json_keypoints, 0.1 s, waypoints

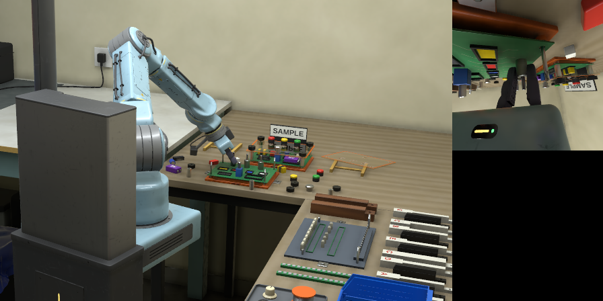R 640 75 43, 38 -39 -84, 71 70 0, 17. Base. Camera -1338 -1069 775, 82 49 -30, 52 -85 4
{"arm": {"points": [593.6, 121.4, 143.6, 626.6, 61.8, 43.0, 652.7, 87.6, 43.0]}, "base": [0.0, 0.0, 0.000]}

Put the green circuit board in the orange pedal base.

{"arm": {"points": [593.4, 122.6, 141.4, 631.8, 67.8, 41.2, 646.2, 81.7, 41.2]}, "base": [0.2, 0.1, 0.000]}
